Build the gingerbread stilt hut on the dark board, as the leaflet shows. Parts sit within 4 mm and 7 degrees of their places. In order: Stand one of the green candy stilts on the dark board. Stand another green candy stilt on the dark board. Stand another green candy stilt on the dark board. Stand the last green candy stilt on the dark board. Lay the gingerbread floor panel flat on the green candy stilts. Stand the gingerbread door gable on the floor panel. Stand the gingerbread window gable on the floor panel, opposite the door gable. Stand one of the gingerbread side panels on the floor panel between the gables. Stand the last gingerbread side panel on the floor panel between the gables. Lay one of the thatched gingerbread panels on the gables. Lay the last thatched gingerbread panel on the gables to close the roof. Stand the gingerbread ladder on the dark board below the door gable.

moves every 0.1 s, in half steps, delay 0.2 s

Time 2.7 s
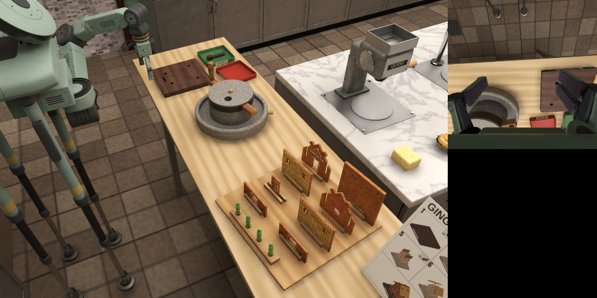C543 R412707592500600500466500594120e332678617

hold
B501499501
B503495504
B507490508
B511485513
B515480517
B518476520
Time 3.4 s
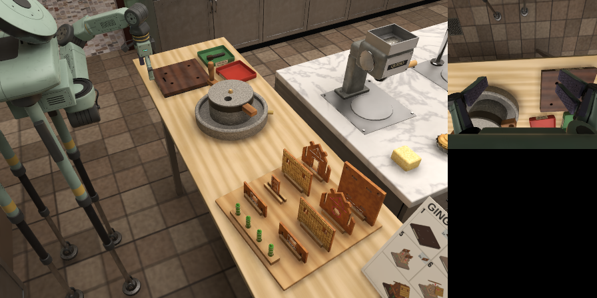C543 R413707592500600500465500594120e332678616

B521472524
B523468527
B526465531
B528462533
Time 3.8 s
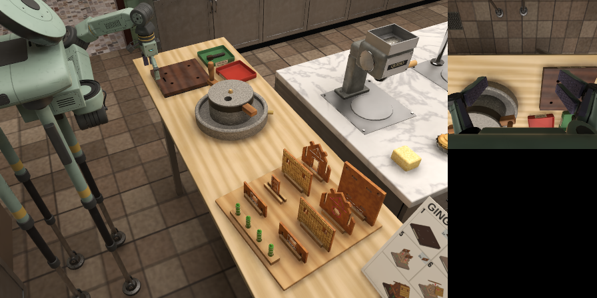C543 R418707591500600500460500592120e337678612

B530460534
B532458536
B532458537
B533456538
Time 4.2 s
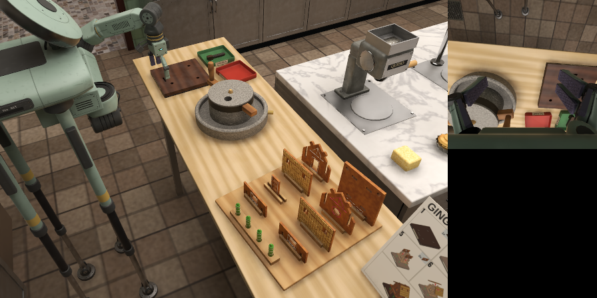C543 R427707592500600500452500588120e344679604

B533456538
B533457537
B533458537
B531459535
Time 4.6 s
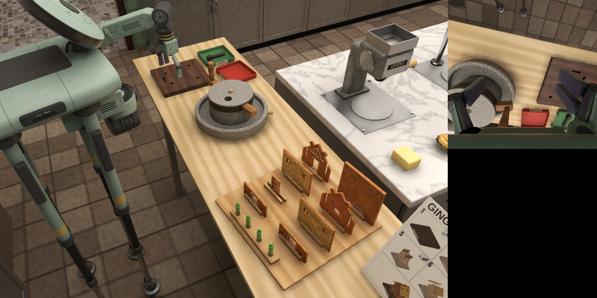C543 R438707593500600500443500582120e354679596

B529461534
B527463532
B525467528
B522471525
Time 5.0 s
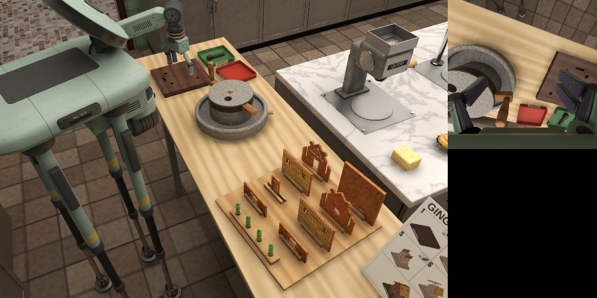C543 R448707595500600500434500575120e364678589

B519475522
B516478519
B512483514
B509488510
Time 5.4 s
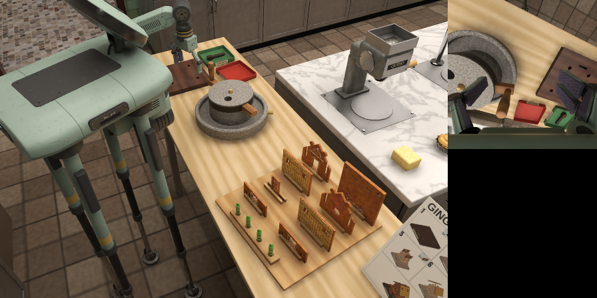C543 R455707597500600500429500570120e372678585

B505493506
hold
hold
hold
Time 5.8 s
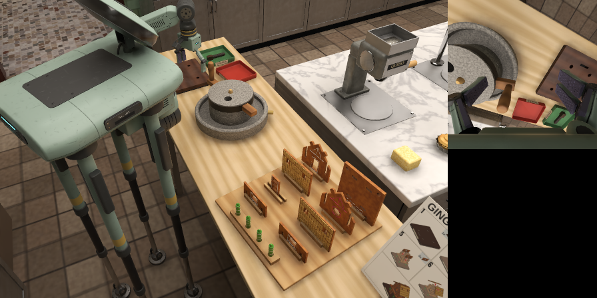C543 R458707599500600500426500568120e375678584

hold
hold
R508498486501500502460
R517498472499502503460
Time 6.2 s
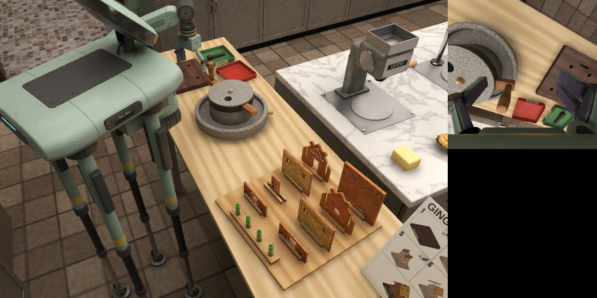C543 R458707599500600500426500568120e375678584

R527498455500502504460
R534498444500502504460e531478514
R542496426500502504460e544482526
R546496413498504505460e558488538
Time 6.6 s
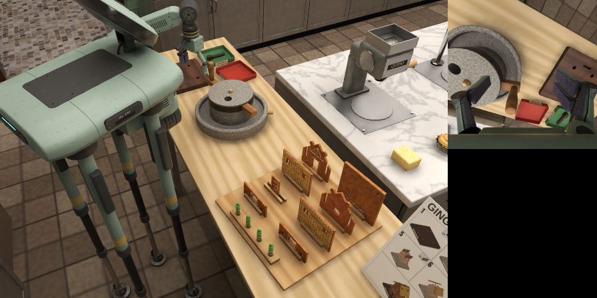C543 R461706593498600500427499568109e378676585

R547498406498504505460e569486540
R549500399498504505460e574474531
R547502396498504505467e586476533
R545504394497504503500e589472525
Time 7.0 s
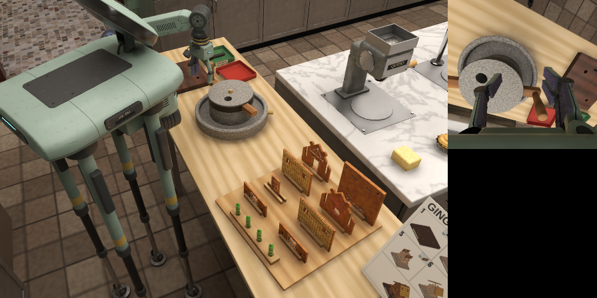C543 R472706574494600500429496570068e393670592

R542506393499504503500e602482531
R539508392499506503500e622496536
R539508390e640508535
R536510394498504501500e646510522
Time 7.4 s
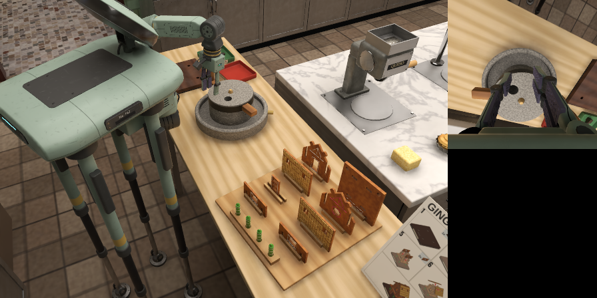C543 R481707552490600500431493572040e415666599

R533512393498506501500e651508507
R532514389498506501500e663514494
R531514391497506499500e661518478
R528514390e661524461
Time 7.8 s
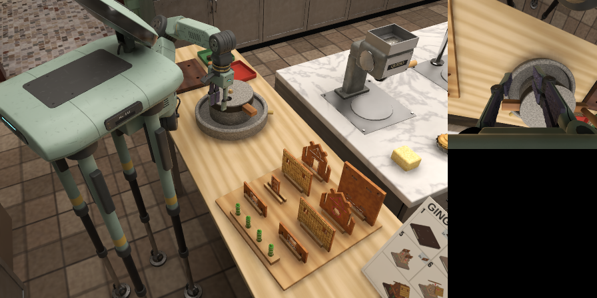C543 R487709532490599501434493575040e438667601

R526516391497504499500e650522445
R525518387497506499500e640518430
R523520388499506496500e625512419
R521522389499506496500e616518412
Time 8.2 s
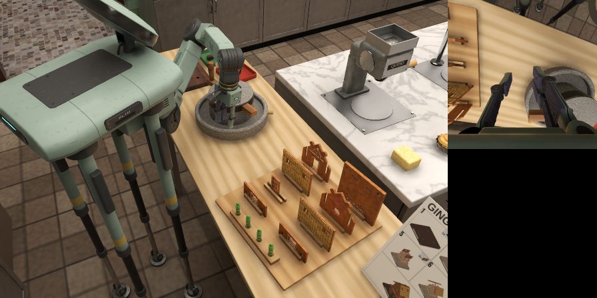C543 R494712507490599501437493577040e478670589

R519522389499506496500e598512406
R518522392498506494500e588518401
R515524389498506494500e574512398
R515526389498506494500e566516395
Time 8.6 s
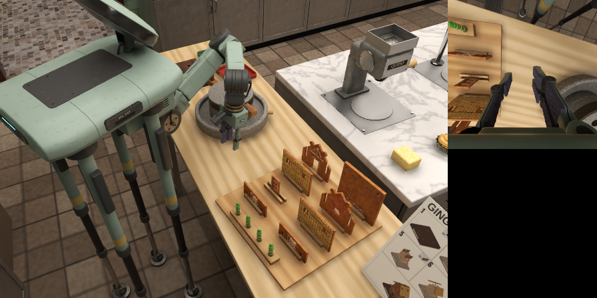C543 R497716487491600501440494580040e496672575

R514528387498506494500e560522391
R513530390498506494500e546518394
R509530398498506494500e530506402
R507528407497504493500
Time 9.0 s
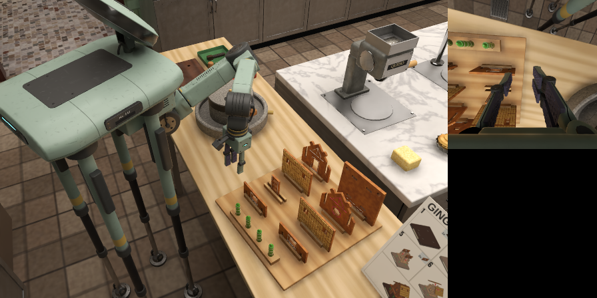C543 R500722461495600501444496583040e512676546

R505526419497504493500e517510427
R505526436498504494500e520534436
R504526462e519540460
R503526481
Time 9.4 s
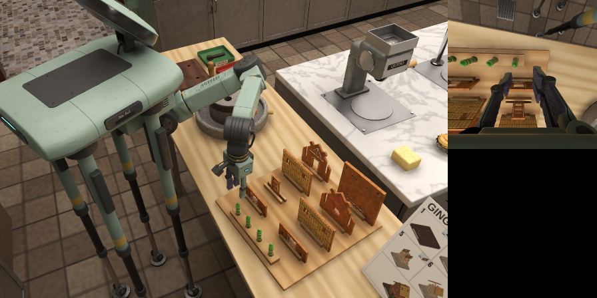C543 R501727444498600501446498584040e515677533

R500516496
hold
hold
hold
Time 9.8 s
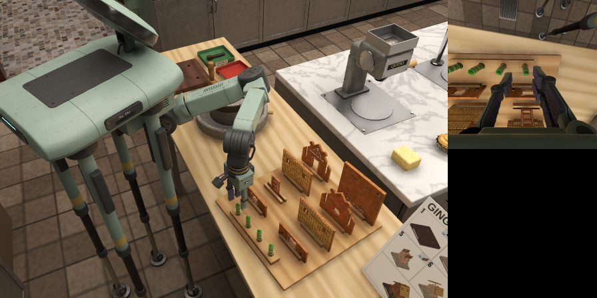C543 R501732439499600501447499585040e518682527

R500514504
R497530508499502498500
R497544508
R496550506
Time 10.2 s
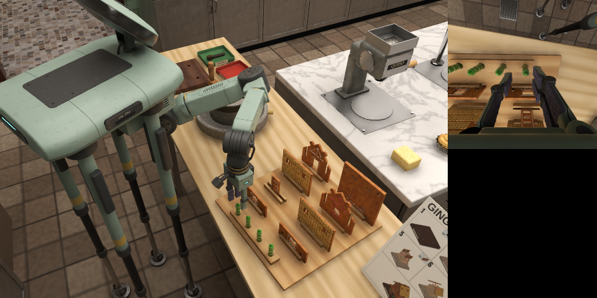C543 R501733439500600500447500585040e518683527

R499544503
R501532502
hold
R500506500
